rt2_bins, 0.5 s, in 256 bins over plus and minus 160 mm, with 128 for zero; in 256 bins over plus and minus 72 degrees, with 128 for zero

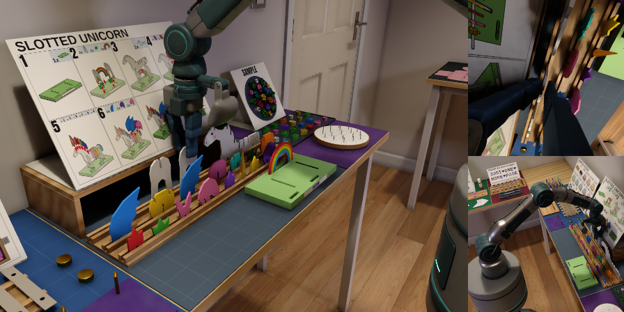R 709 -40 102, 3 0 -100, -98 17 -3, 10. Base. Camera 245 666 471, 40 -82 -41, -90 -45 0

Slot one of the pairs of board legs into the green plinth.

0 128 128 127 128 127 128 254 128 128 128
